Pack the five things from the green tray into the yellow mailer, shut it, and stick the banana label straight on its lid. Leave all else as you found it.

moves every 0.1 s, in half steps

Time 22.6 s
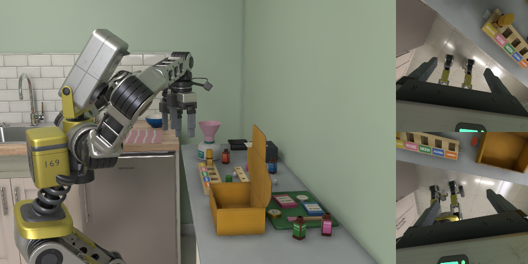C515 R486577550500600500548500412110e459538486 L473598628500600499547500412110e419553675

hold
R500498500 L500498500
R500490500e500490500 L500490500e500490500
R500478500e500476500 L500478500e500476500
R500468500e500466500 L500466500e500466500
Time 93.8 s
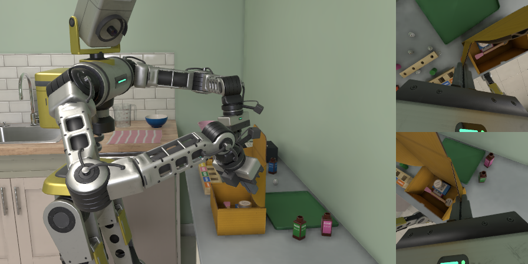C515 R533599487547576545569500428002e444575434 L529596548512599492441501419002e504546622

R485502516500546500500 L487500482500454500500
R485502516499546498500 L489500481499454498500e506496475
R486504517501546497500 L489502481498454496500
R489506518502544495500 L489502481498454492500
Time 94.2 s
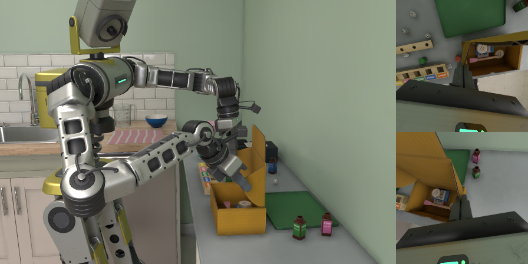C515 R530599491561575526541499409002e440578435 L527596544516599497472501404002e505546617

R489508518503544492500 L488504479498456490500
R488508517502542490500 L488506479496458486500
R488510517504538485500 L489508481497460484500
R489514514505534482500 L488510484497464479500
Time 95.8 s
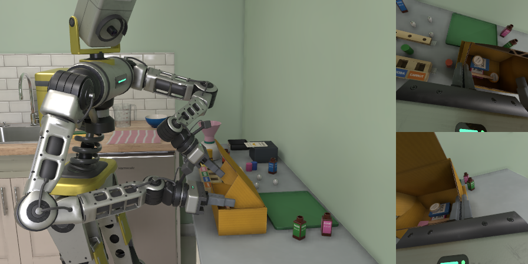C515 R522611495598519507507501400002e406598455 L517608538573569505508500400002e504555601

hold
L500498500499500498540
L500498500499500498540
L500500500500500500539
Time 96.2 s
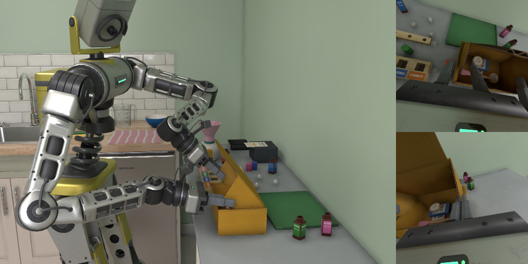C515 R522611495598520506506501400002e406598454 L517608538573568505508499400042e504555601

L500500500500500500500
L500500500
hold
L491494500
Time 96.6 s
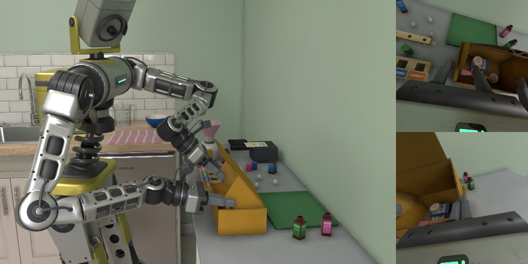C515 R522611495598520506506501400002e406598454 L517608538573568505508499400052e504555601

L478480499e502490490
L466466503503506503500e505478491
L463454510507516506500e510452502
L468448512510528513500e512434521
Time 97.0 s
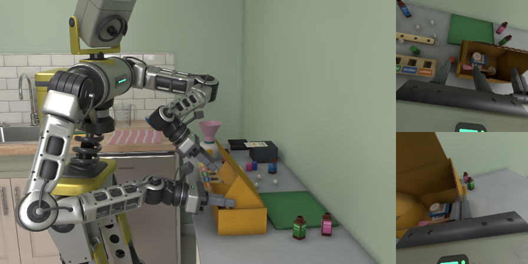C515 R522611495598520506506500400002e407598454 L510600540571571501499503400052e505549600

L479448507516538519500e507436534
L487448500518544520500e504442542
Re501504502 L493448494519546522500e501444539
L497448493521546521500
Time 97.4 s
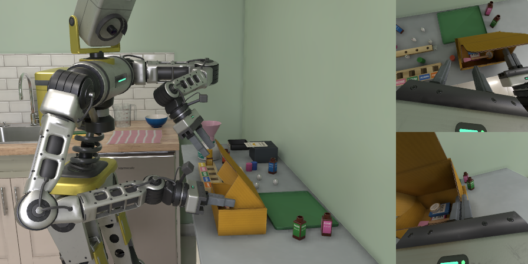C515 R522611495598520506506501400002e406598455 L507588539557581490465513407052e507536608

L500444491521546521500
L505444487519546522500
L510448484519546522500
L519456478519546522500
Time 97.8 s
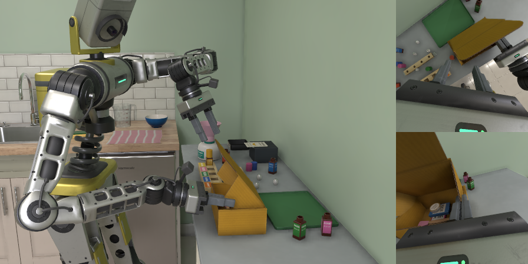C515 R522611495598520506506500400002e406598454 L509576536539591486433517427052e505527614

L527464472519546522500
L536474468518548520500
L544484466518548520500
L550498466518546520500
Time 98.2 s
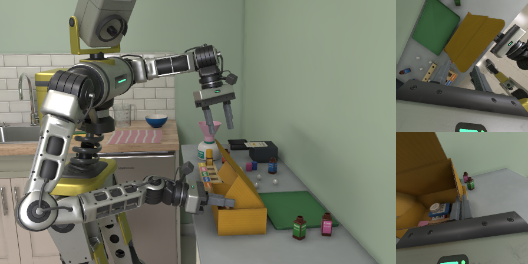C515 R522611495598520506506500400002e406598454 L517571529518598489410512457052e506525609

L557510465520546519500
L549522468520546519500
L536534472517542518500
L513534481511530515500
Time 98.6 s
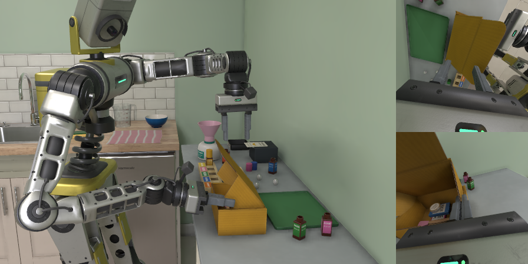C515 R522611495598520506506500400002e406598454 L526576523502600498401502486052e506528594

L487528491505516506500
L472522497502506499500
L471520500501500493500e502500508
L473522499500498491500
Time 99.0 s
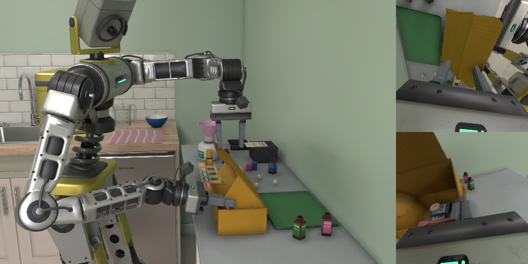C515 R522611495598519506506501400002e406598454 L521581522502600500400502493052e506530592

L477526497499500489500
R502500499 L479532498501500488500
L487536500501500488500
L494538501501500488500e502526504
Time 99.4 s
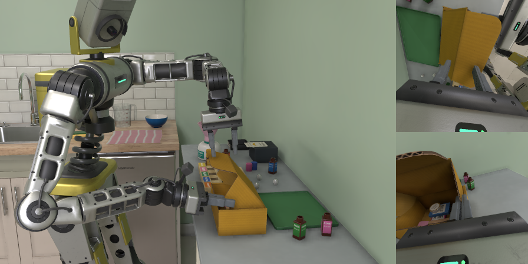C515 R522611495598519507507501400002e406598455 L517588521511599501401511493052e506531593

L501538502501500488500e501524497
L510538502501500488500e501516502
L518534501500500487500e500510500
L523528503500500487500
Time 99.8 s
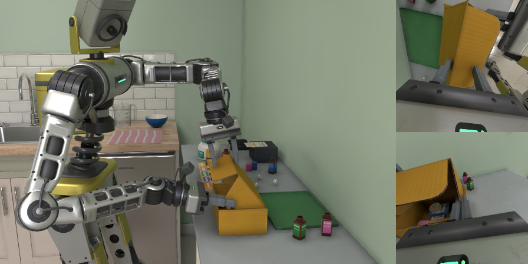C515 R523611494598519506506500400002e407598455 L519595522519598501402519494052e506535593

L525522502501500488500
L522516501502498490500
hold
hold
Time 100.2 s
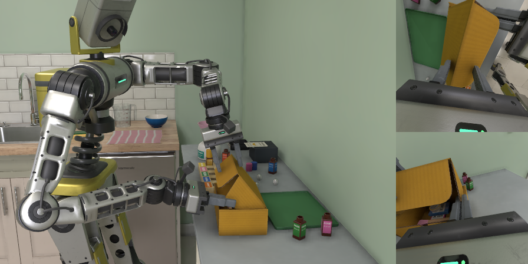C515 R523611494598520505505499400002e407599455 L521597522524597502403524494052e506536592

L505500502499500498500
hold
hold
L513504500500502496477
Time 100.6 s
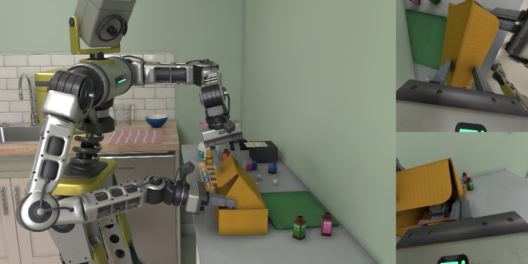C515 R523611494598520505505499400002e407599455 L521597522524597501403524494053e506536593

L521506502500504491500
L519508502500506491500
L517512503501506493500
L514512502
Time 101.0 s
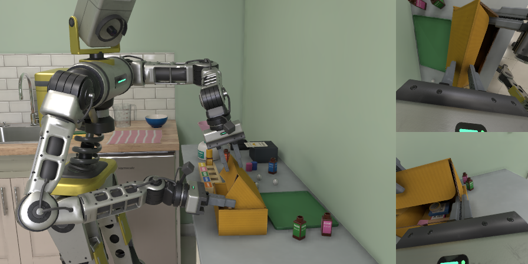C515 R523611494598519505505500400002e407599455 L525598522529596501404529498030e506536593

hold
hold
hold
R497500503502498499512
hold
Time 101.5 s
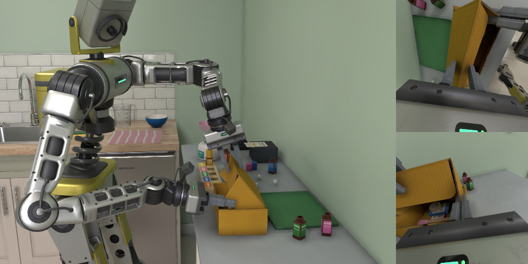C515 R523611495598519505505500400010e406599456 L525598522529596501404529498030e506536593

R498500501
hold
R497500499
R487498500
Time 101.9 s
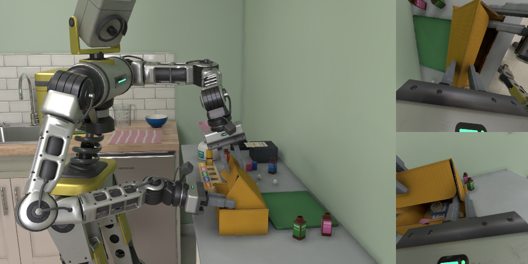C515 R522611495598519506506500400014e406598455 L525598522530596501404530498030e506536593

R471496500501502502500
R456492500500506500500
R448490502500506500500e451490509 L503504501499500498500
R456490500500506500500e460488503 L501508502500500491500
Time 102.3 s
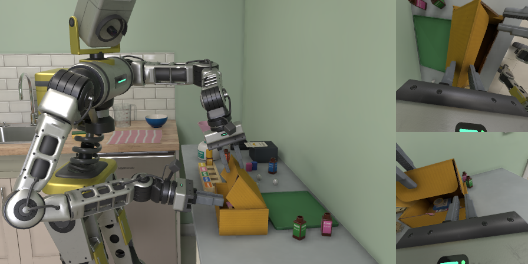C515 R513609495598519503503501400014e397597456 L525598522530595500405530498030e506536593

R471492500 L496512502500498487500
R487498500 L491514500500500480500
R496500500 L489518501501500473500
L488522499502500471500
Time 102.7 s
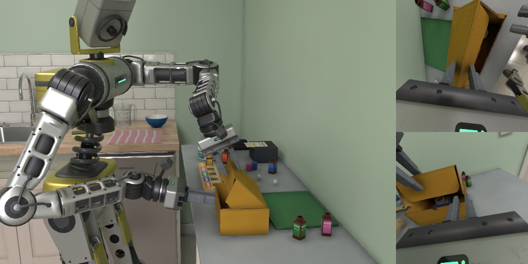C515 R509608495598519501501500400014e394595456 L523601522544590500410544498030e506536592

L488522499500500471500
L489524501500500471500
L489524501502500471500
L492524502502500471500e492512468
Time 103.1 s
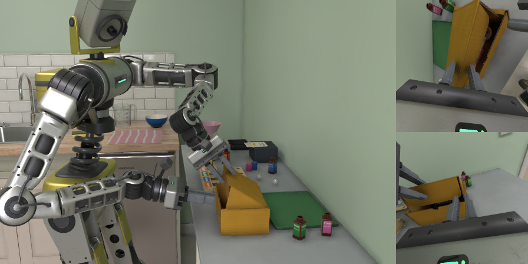C515 R509608495598519501501500400014e394595456 L521605522560580501420560498030e505539587

L494522501501500473500e491510467
L496518500502500479500
L496512500500500487500
L497508499499500494500
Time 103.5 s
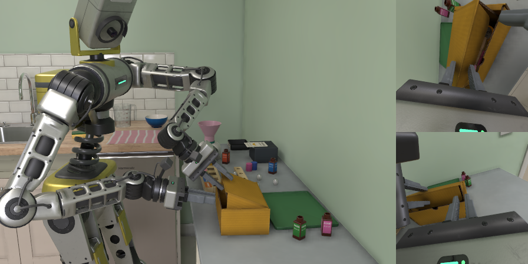C515 R509608495598519501501500400014e394596456 L519609522575566501434575499030e503541581

hold
L500500500500500500500
hold
L502500499500500500519
L502500499501500506500
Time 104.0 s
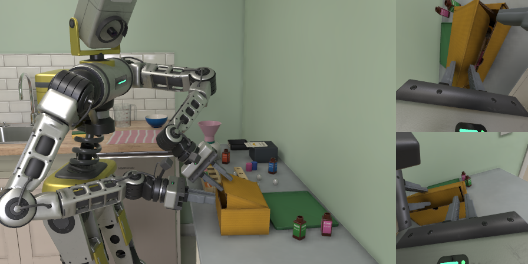C515 R509608495598519501501500400014e394596456 L519610522575566501434575498039e503541581

L502498499500500515500
L504498500499500527500
L504496500500498533500
L499494498499500536500
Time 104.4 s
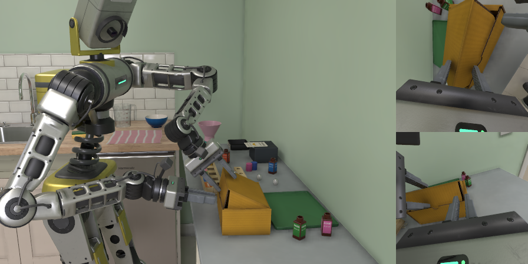C515 R509608495598519502501500400014e394596456 L520609522562578502422562498050e505540586

L495496498499500536500
L496498500499500536500
L493502499500500538500
L491508500500500538500
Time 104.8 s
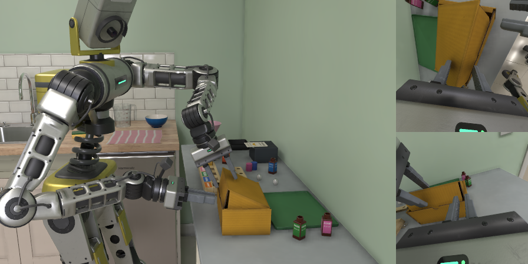C515 R509608495598519502501500400014e394596456 L519608522538592501408539498050e506541591

L491512500500500538500e501508511
L494514501499500531500
L494516501499500527500
L494518501498500521500
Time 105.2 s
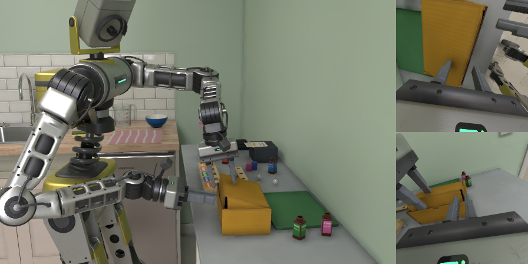C515 R509608495598519502502500400014e394595456 L517610522515599500401515498050e506543592

L496516502500500515500
L498518501501500513500
L498520501501500511500
L498522501501500506500
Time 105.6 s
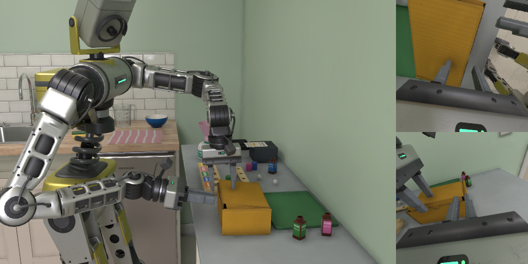C515 R509608495598519501501500400014e394595456 L516613522505600500400505498050e505546592

L500520500
L501514502501500502500
hold
hold
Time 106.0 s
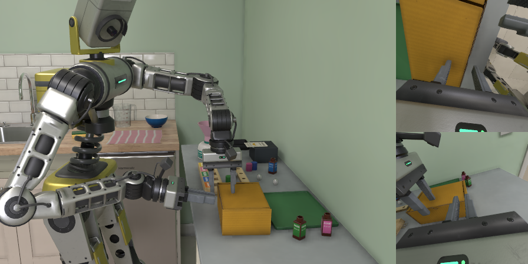C515 R509608495598519501501500400014e394595456 L516616522503600500400503498049e505548592

hold
L500478500
L500454500
L500446500
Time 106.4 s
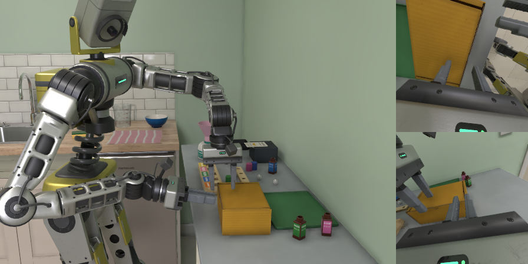C515 R509608495598519502501500400014e394595456 L516611522503600500400503498050e505546592

L500454500
L499474498
L500492500
hold
hold
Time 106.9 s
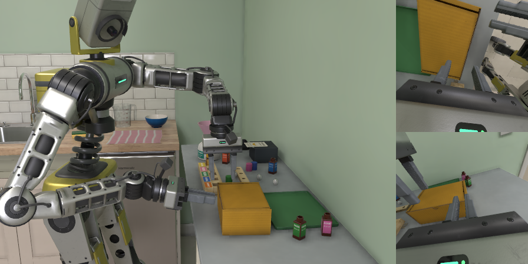C515 R509608495598519502501500400014e394595456 L516605522503600500400503498050e506543593

Le499508503
L499500498e496536500
Le491558500
Le486568498
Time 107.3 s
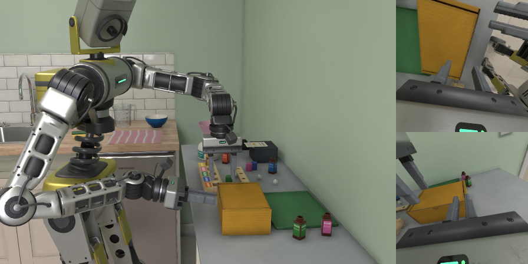C515 R509608495598519502501500400014e394595456 L516605522503600500400503498050e505549593

Le482566495
L500500500e481560491
Le477558489
Le474556486
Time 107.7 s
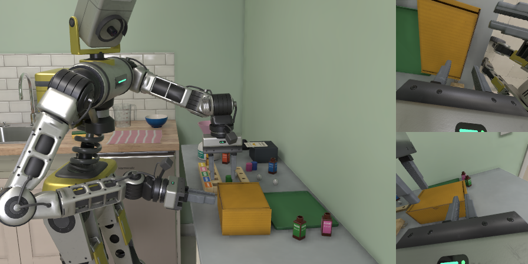C515 R509609495598519501501500400014e394595456 L516605522503600500400503498050e500563591

Le482536489
hold
hold
hold
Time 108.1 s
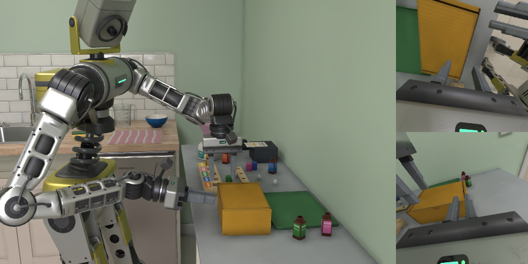C515 R509608495598519501501500400014e394595456 L516605522503600500400503498050e498568590

L507500519495490503504e505500526
L515502542491480509500e510496555
L522502567486468513500e511492585
L527500582482458517500e501502603
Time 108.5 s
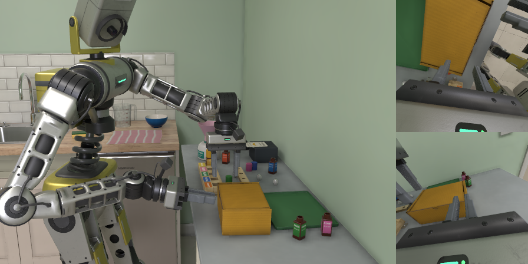C515 R509608495598519502502500400014e394595457 L519605530498600494401497484054e500567600

L530500590479454521500e487516605
L531502591479454521500
L532500593479454521500
L532500593479454521500
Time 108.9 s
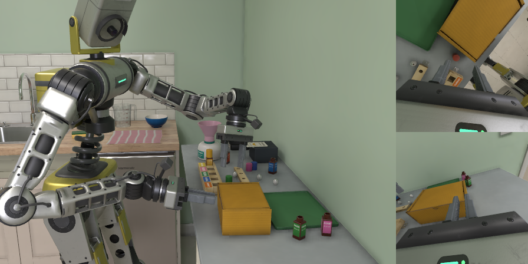C515 R509608495598519502502500400014e394595457 L525605547489597478412480456054e495571623

L531498591479454521500
L529498592481454520500
L529498592481454520500
L531498591479454521500
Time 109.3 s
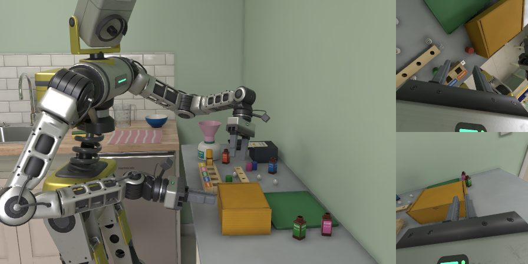C515 R509608495598519502502500400014e394595456 L532605568486590458437459434054e486573639

L532498593479452521500
L532498593480452518500
L530498594480454518500
L530498594479454521500
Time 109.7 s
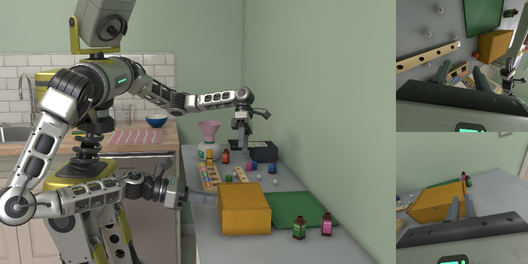C515 R509608495598519502502500400014e394595456 L539604591493578438475439425054e477572651

L533500595479454521500
L533500595481454520500
L533502595481454520500
L534502597481454520500
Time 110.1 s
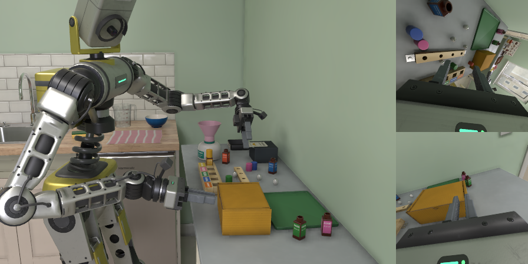C515 R509608495598519502502500400014e394595457 L546604610504569427507427432054e472571656

L530504598480454518500
L527506598480452518500
L521508598479452521500
L514510597479454521500
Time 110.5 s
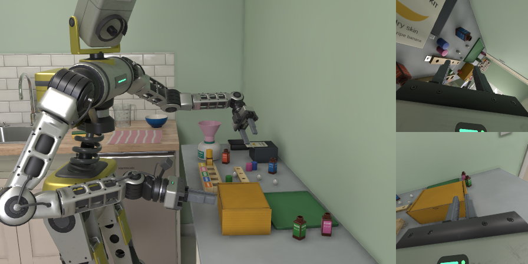C515 R509608495598519502502500400014e394595457 L552605634524557421543421456054e470570658

L505512597481454520500
L498516596481454520500
L488516594481454520500
L484516585482458517500
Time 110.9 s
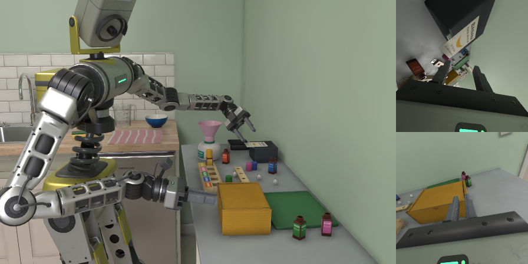C515 R509608495598519502502500400014e394595457 L552608655543550425565425488054e467569660

L484514567486468513500
L487510543491478509500
L495506522495488504500
L499502507
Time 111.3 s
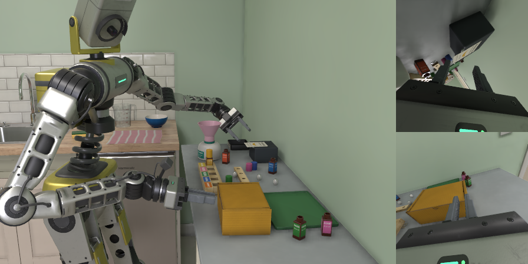C515 R509608495598519502502500400014e394595457 L549610666553547430571430506054e464569662

hold
hold
hold
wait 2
L507508490501500502500
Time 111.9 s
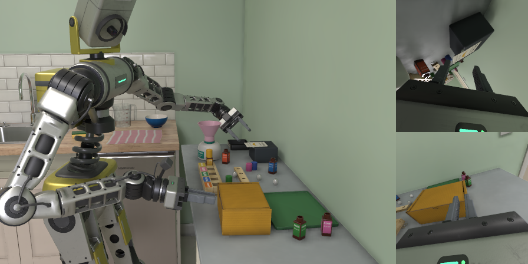C515 R509608495598519502501500400014e394595457 L549610666553547430571430506054e464569662

L514514483
L517516479501502502500
L516514482
L509508487
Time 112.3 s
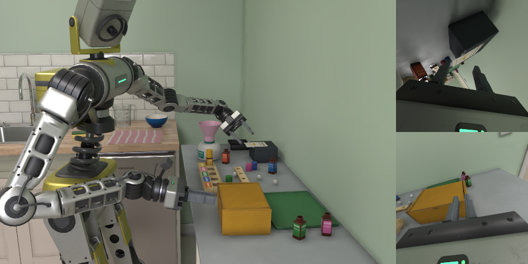C515 R509608495598519501501500400014e394595457 L552613662552548429572431505054e467570660

hold
hold
hold
R500500500500500500486 L500500500500500500460
